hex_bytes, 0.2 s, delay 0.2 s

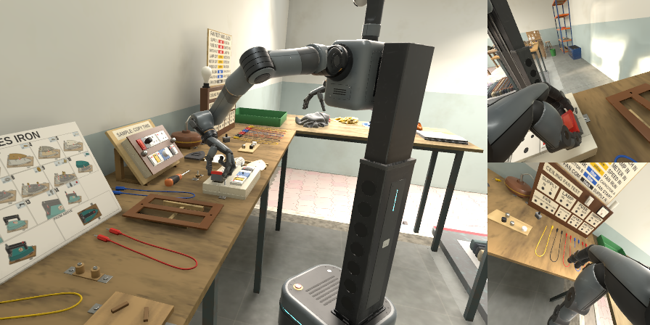R 424 232 1877, 1 100 -1, -84 2 55, 96, tips 17 -13 122, 29 106 123, 6 107 125, -18 107 121. L -71 387 1100, -9 88 -46, -97 2 23, 40, tips 17 -17 123, 26 -72 125, 6 -73 125, -14 -43 56. Base. Camera 463, 2 30 95, 100 -6 0

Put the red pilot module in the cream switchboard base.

800800800800800800000800800800800800800800800800800800800800800800800800800BD9800800800800800800800800800800800800800800800
